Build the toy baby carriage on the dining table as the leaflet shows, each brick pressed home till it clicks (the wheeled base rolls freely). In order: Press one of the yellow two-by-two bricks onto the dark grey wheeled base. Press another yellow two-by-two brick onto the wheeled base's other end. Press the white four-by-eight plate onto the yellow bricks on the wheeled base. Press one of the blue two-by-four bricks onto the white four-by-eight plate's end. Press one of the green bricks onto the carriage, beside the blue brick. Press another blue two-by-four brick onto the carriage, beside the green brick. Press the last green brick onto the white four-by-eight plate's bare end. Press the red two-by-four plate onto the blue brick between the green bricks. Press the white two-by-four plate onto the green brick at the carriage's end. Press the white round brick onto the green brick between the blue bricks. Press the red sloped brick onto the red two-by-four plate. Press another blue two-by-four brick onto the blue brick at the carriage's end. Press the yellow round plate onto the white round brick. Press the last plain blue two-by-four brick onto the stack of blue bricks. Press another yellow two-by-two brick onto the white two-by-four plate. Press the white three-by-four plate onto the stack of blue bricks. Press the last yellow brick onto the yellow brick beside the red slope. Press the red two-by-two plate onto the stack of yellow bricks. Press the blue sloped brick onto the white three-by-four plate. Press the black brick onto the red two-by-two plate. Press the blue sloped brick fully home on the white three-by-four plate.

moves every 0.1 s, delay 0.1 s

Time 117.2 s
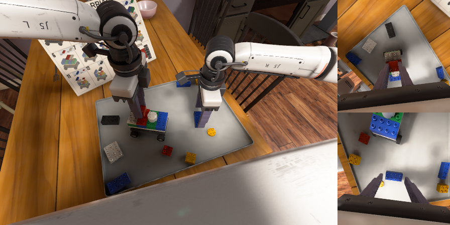C557 R528622326500600500501500600076e600550306 L476603319500600500516500599030e414512283 E486557

L500504500
hold
hold
L502501500
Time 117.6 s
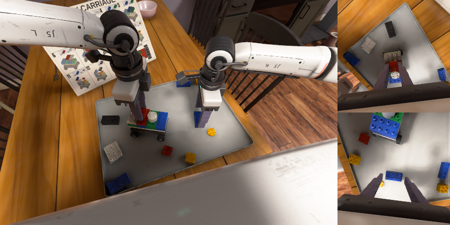C557 R528622326500600500501500600076e600550306 L476606319500600500516500599030e414513284 E486557

L503503500
L503503499
hold
L501500500
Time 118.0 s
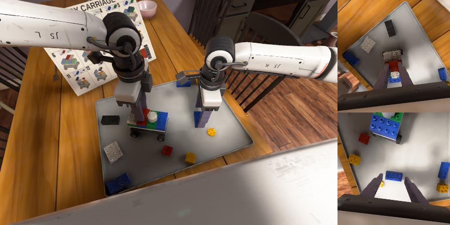C557 R528622326500600500501500600076e600550306 L477607319500600500516500599030e415514284 E486557

L501501500
hold
L501502500
L500503500
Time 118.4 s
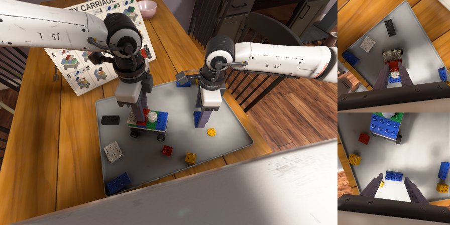C557 R528622326500600500501500600076e600550306 L477607319500600500516500599030e415514284 E486557

L500504500
L499505500
L499506500
L499508500499499500500
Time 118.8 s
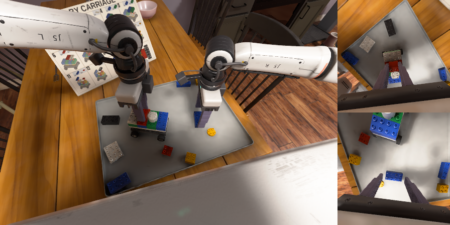C557 R528622326500600500501500600076e600550306 L477608319500600500516500599030e415514285 E486557

L499509500
hold
hold
L499504500500500500500
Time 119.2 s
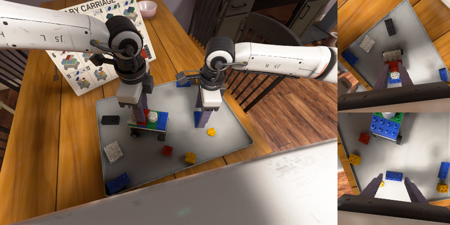C557 R528622326500600500501500600076e600550306 L477608319500600500515500599030e416515285 E486557

L499502500
hold
hold
hold
